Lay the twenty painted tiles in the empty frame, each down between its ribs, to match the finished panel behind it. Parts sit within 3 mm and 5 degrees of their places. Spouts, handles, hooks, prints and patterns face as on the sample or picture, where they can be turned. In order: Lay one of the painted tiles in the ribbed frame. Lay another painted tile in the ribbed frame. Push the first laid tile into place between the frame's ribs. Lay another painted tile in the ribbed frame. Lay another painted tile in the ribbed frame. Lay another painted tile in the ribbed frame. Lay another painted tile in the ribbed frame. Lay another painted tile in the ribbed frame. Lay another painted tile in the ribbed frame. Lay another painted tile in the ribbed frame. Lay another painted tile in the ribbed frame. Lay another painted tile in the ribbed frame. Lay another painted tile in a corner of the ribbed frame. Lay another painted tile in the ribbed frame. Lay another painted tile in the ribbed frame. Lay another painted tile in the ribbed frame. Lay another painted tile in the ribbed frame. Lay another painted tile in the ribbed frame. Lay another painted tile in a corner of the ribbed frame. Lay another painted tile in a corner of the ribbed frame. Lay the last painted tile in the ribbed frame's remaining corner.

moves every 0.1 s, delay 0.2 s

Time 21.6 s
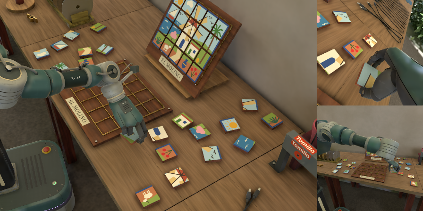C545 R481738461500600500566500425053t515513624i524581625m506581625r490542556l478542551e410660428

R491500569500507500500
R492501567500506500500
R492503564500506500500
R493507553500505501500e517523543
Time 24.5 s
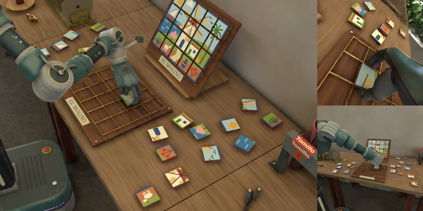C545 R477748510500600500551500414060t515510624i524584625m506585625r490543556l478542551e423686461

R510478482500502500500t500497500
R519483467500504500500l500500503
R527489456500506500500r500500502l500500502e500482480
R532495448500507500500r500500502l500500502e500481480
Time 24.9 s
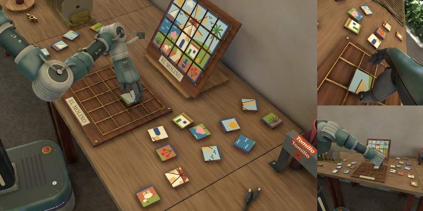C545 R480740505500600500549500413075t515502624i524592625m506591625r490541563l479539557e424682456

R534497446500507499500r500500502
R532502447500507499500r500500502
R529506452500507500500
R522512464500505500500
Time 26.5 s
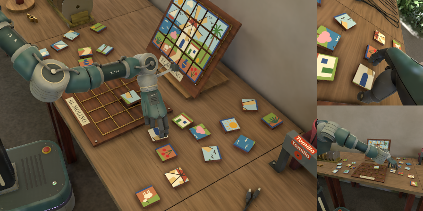C545 R502749470500600500532500405075t515502624i524592625m506592625r490540566l478539559e424679453

hold
hold
R498499500
hold
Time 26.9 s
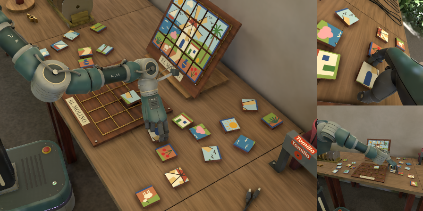C545 R502752470500600500532500405075t515502624i524592625m506592625r490540566l478539559e424680454

hold
hold
R499500501
R499501501
R499501501
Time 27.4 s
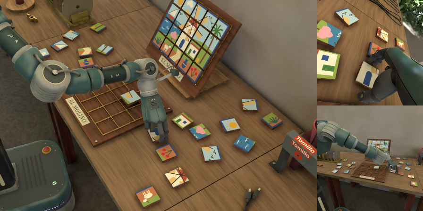C545 R502752470500600500532500405075t515502624i524592625m506592625r490540566l478539559e424680454

hold
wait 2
R499501500
R499502500
hold
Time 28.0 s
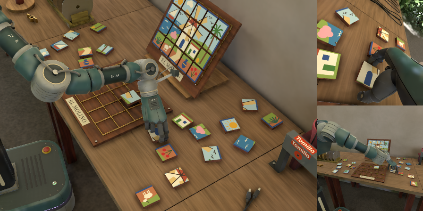C545 R502753470500600500532500405075t515502624i524592625m506592625r490540566l478539559e424680454

R498500501
hold
hold
hold
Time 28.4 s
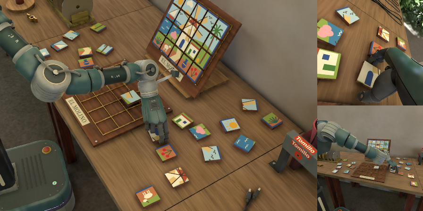C545 R502754470500600500532500405075t515502624i524592625m506592625r490540566l478539559e424681454

R499500500
R499501500e503498502
R499501501
hold
hold
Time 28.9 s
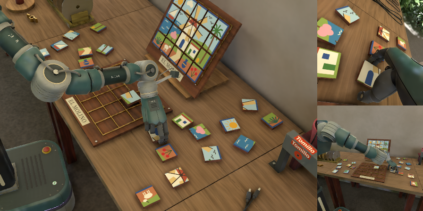C545 R502754470500600500532500405075t515502624i524592625m506592625r490540566l478539559e425680455

hold
hold
R498501500
R498502500
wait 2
R499499501t500506500i500494500m500494500
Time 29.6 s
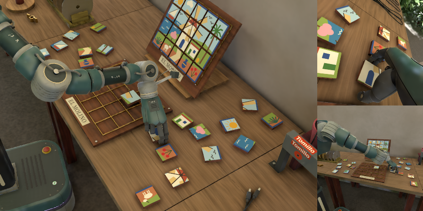C545 R502755470500600500532500405075t515502624i524592625m506592625r490540566l478539559e424680455

R499497501t500511500i500488500m500489500
Rt500512500i500488500m500488500
R499497500t500501500i500499500m500497500
Rt500504500i500499500m500499500r500500499
R499497500t500510499i499496499m500497499r500500497l501500498
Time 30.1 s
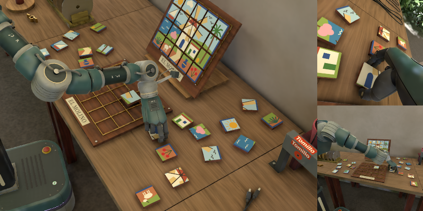C545 R502754470500600500532500405055t515511624i524581625m506582625r490540566l478539559e424680455

R499489501t501514499i499493500m500494499
R498479501r500500497l501500497
R492470505499494500500t501513499i500492500m500492499r500500497
R485469511499487500500r500500497l501500498
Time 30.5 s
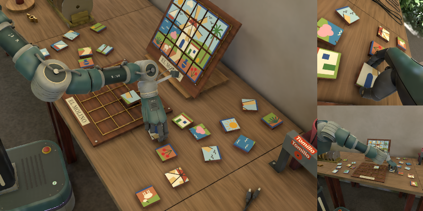C545 R502752470500600500532500405053t515513624i524581625m506582625r490540564l479539557e424679453

R475475519500477500500r500500497l500500498
R467484526500469500500r500500497l500500498
R461493531500463500500e482483469
R459497533500462500500r500501497l500501498e484482473
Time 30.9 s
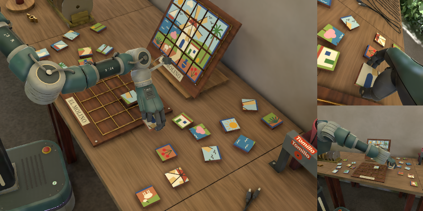C545 R496741476500600500552500415053t515513625i524580626m506581625r490540560l479540555e419673443

R458499534500461500500e485482476
R458500533500461500500
R459500533500461500500r499501499l500501499
R459500533500461500500
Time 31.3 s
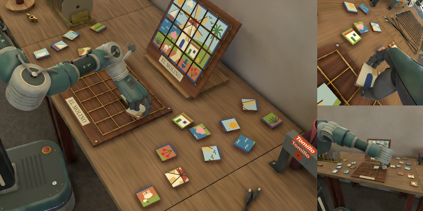C545 R480740489500600499588499453053t515513625i524580626m506581625r490541557l479541552e413667433

R459500533500461500500
R459500533500461500500r500501499l500501499
R461503532501463500500
R465506529501466500500
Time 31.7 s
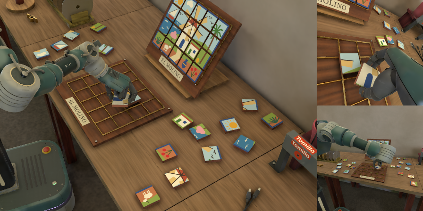C545 R464741502500600499600500505053t515513625i524580626m507581625r490542557l478541552e409662428

R472510522500474500500
R481511515500482500500
R490509508
R496504503500497500500
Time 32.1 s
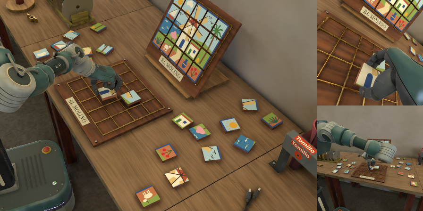C545 R451744512501600499589500546053t515513625i524580626m507581625r490542556l478542551e408663428

R499500501500500500500
hold
hold
R501501500500500500500
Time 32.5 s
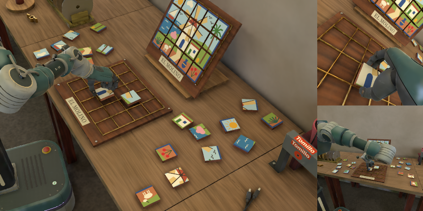C545 R450745513500600500587500550053t515513625i524580626m507581625r490542556l478542551e408663428

R503504500500499500500
R503506500
R502507501
R500507500
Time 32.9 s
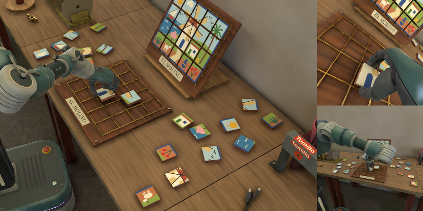C545 R451747513500600500586500551053t515513625i524580626m507581625r490542556l478542551e408664428

R499505501
hold
hold
R499500500
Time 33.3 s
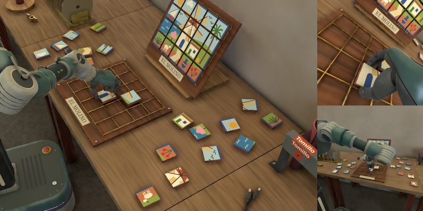C545 R451749513500600500586500551053t515513625i524580626m507581625r490542556l478542551e408665429

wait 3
R498500501500499500500t500510499i499495499m500495499
Rt500503500i500498500m500498500
R498500500t500499500i500501500m500501500
Rt500499500i500502500
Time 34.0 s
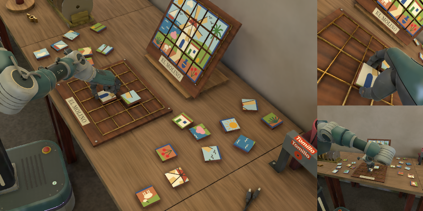C545 R451750513500600500586500551053t515513625i524580625m507581625r490542556l478542551e408665429

Rt500499500i500502500m500502500
Rt500498500i500503500m500503500
R499493501t500495500i500506500m500505500r500499502l500499501
R500486500t500493500i500507500m500507500r500497503l501498504
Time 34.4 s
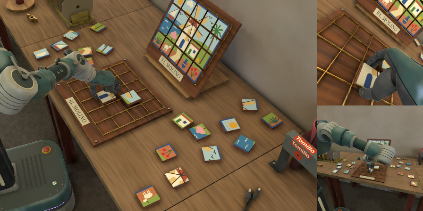C545 R451750513500600500586500551057t515511625i524583626m507583625r490542556l478542551e408665429

R505479499500505500500m500505500r500498506l500499503e503487497
R512478497500511500500l501498505
R524483493500520500500r500500503l500500503
R532490491500527500500r500500502l500500503
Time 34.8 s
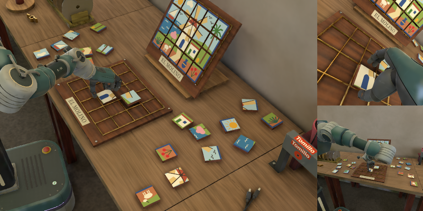C545 R453744513500600500588500548070t515504625i524590626m507590625r490540560l478541554e409662428

R537496490500531500500r500500502l500500502
R535500490500530500500r500500502
R527503492500524500500r500500502
R517504495500516500500r500500502l501500501
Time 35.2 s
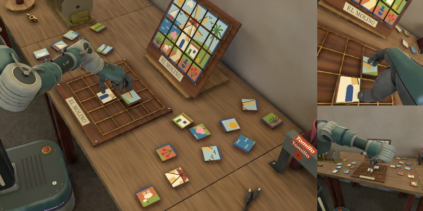C545 R466740509500600500599500513071t515503625i524590626m507590625r490540564l478540558e413667433

R508503498499508499500
hold
Rl500499501
R498499500500500500500
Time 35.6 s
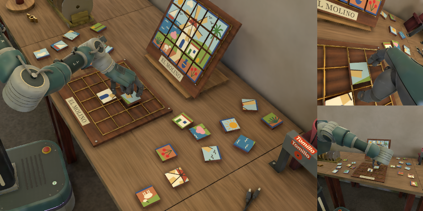C545 R473742507500600500600500493071t515503625i524590626m507590625r490540566l479540559e414670436

hold
hold
R501500512500500503500
R502501523501500507500
R503503531501499509500
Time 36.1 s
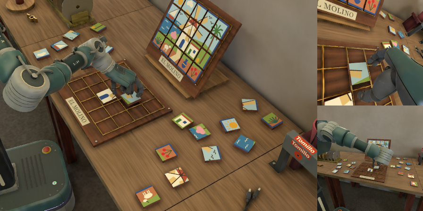C545 R472742507499600500600501493071t515503625i524590626m507590625r490540566l478539560e415671436

R502506529500499508500
R500509519500500505500
R499510507e504504507
R496508497
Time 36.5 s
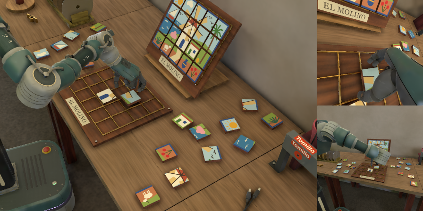C545 R474744519488599501599512494071t515503625i524590626m507590625r490540566l478539560e420676445

R495502494
R494500494
R494499494
R494500494
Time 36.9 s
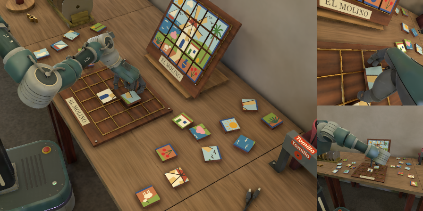C545 R472746517488599501599512493071t515503625i524590626m507590625r490540566l478539560e419676444

R494500493
hold
R498498499
R500494502
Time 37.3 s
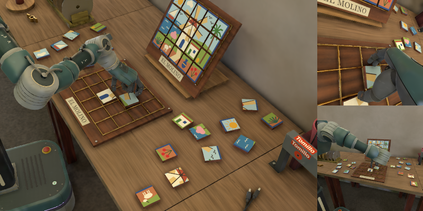C545 R471747514488599501599512493072t515503625i524590626m507590625r490540566l478539560e418675442

R501489501
R501488494500500497500
R500490485499500493500
R500494481499500491500
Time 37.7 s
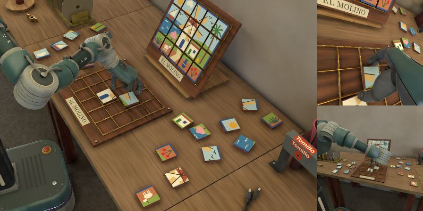C545 R471743514489599501599511493072t515503625i524590626m507590625r490540566l478539560e418673441

R501497482499500491500
R501498490
R500499496500500498500
hold
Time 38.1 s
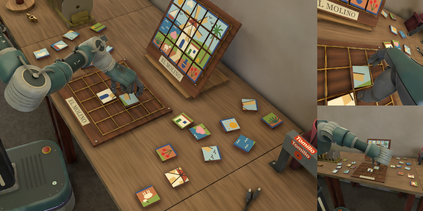C545 R472742507500600500600500493072t515503625i524590626m507590625r490540566l478539560e414670436

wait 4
R499500500
hold
hold
R498500501
hold
hold
R482500514500500503500
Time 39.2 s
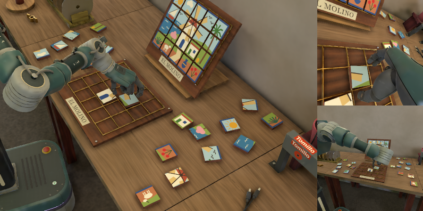C545 R472742507500600500600500493072t515503625i524590626m507590625r490540566l478539560e414670436

R465501528500500507500
R454503538500500509500e506518517
R458506536500500508500e507517518
R473509523500500505500e503513513
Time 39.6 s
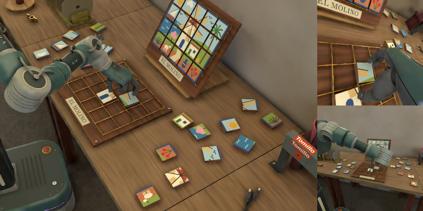C545 R464743513494600500600506493072t515503625i524590626m507590625r490540566l478539560e415675439

R488511509
R499508498
R501504495
R502500494
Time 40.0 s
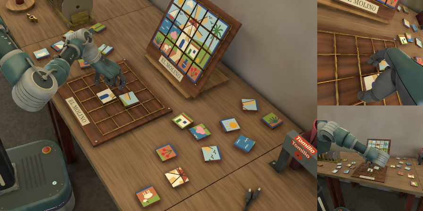C545 R455746521488599500599512493072t515503625i524590626m507590625r490540566l478539560e416679443

R502499495
R502499495
R502499495
hold
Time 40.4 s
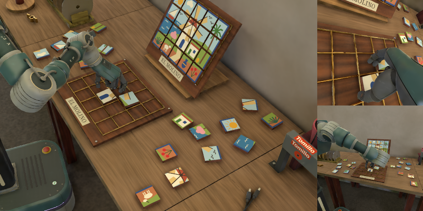C545 R456747519488599500599512493072t515503625i524590626m507590625r490540566l478539560e415677442

hold
R498495502
R500490501
R514488491500500497500
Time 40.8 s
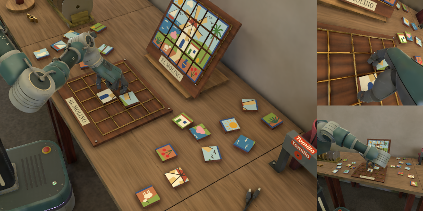C545 R456747518488599500599512493072t515503625i524590626m507590625r490540566l478539560e415677441

R529490478500500493500
R538493471500500491500
R535496473500500491500
R523498484
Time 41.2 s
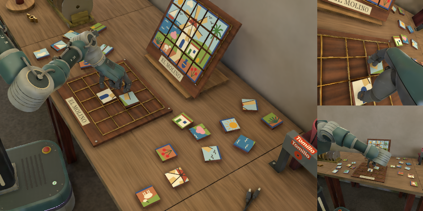C545 R464743513494600500600506493072t515503625i524590626m507590625r490540566l478539560e414672437

hold
R500499501
hold
hold
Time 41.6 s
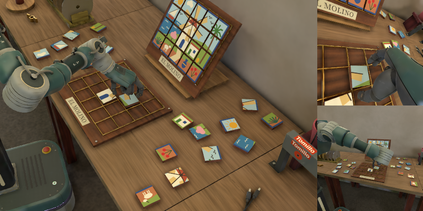C545 R472742507500600500600500493072t515503625i524590626m507590625r490540566l478539560e414670436

R482500514500500503500
R465501528500500506500e506511511
R453504539500499509500e507517517
R457506536500500508500e506519519
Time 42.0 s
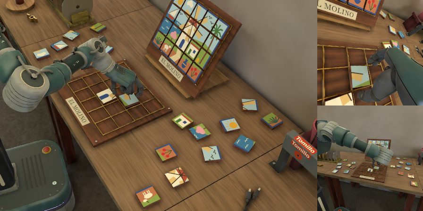C545 R469742510497600501600503493072t515503625i524590626m507590625r490540566l478539560e415672437

R472509523500500506500
R489511509
R499508498
R501503495
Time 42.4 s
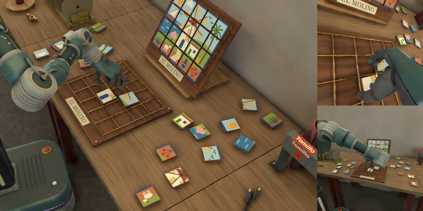C545 R455745521488599500599512493072t515503625i524590626m507590625r490540566l478539560e416678443

R502500494
R502499494
R502500494
R502499495
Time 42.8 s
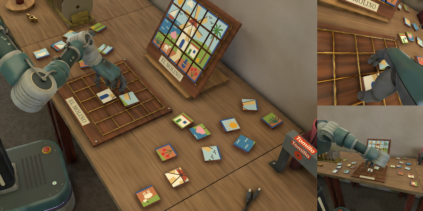C545 R455747520488599501599512493072t515503625i524590626m507590625r490540566l478539560e415677442

R501500497
R500498499
R498494502
R500489501500500499500
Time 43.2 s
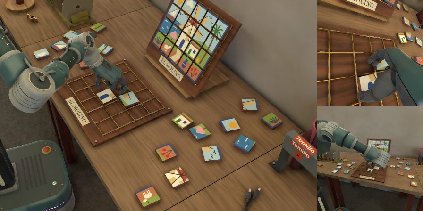C545 R456747518488599501599512493072t515503625i524590626m507590625r490540566l478539560e415676441

R513488491500500496500
R529490479500500493500
R538494472500500492500
R536497474499500492500
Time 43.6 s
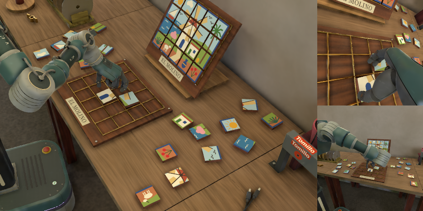C545 R460743516491600500599509493072t515503625i524590626m507590625r490540566l478539560e415673438

R523498483499500494500
hold
hold
hold
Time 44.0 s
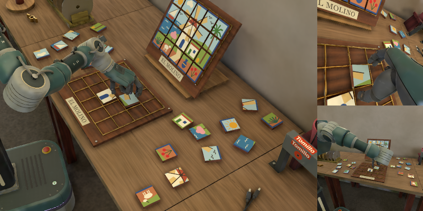C545 R472742506500600500600500494072t515503625i524590626m507590625r490540566l478539560e414670435

R499500501
R497501503
R485503513500500503500
R470506525501500507500e505510510
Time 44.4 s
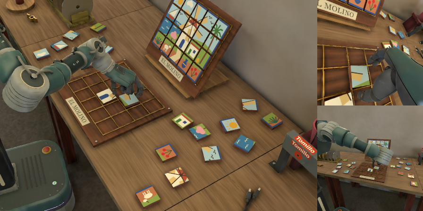C545 R472742507500600500600500494072t515503625i524590626m507590625r490540566l478539560e414670436

R461508532501500509500e506514515
R463508530500500508500
R476510520500500505500
R490511508
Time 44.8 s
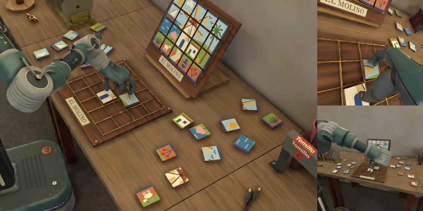C545 R461745516491600501599509494072t515503625i524590626m507590625r490540566l478539560e416676441

R499508499
R501503495
R502500494
R502499494
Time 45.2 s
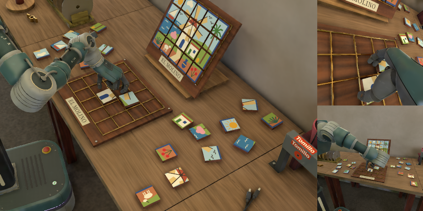C545 R457748519488599501599512493072t515503625i524590626m507590625r490540566l478539560e415678442

R503499495
R502499495
R501499497
R499498499
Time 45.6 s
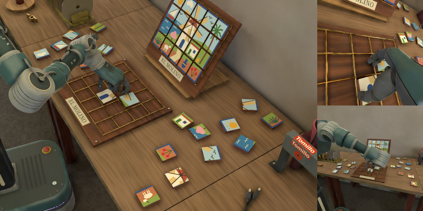C545 R459748517488599501599512493072t515503625i524590626m507590625r490540566l478539560e415676441

R499494501m499500500
R500490501
R511488493500500497500
R524490482499500493500
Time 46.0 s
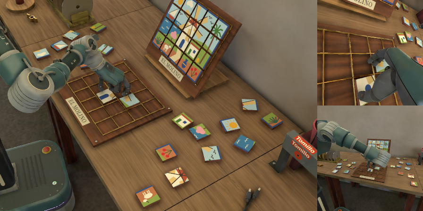C545 R459747516488599501599512493071t515503625i524590626m506590625r490540566l478539560e415676440

R532491476499500491500
R530491478500500492500
R519493486500500494500
R507497495
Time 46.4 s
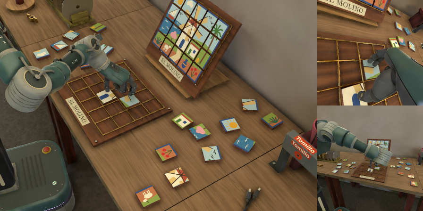C545 R469743509497600500600503494071t515503625i524590626m506590625r490540566l478539560e414671436

hold
hold
hold
R489500502
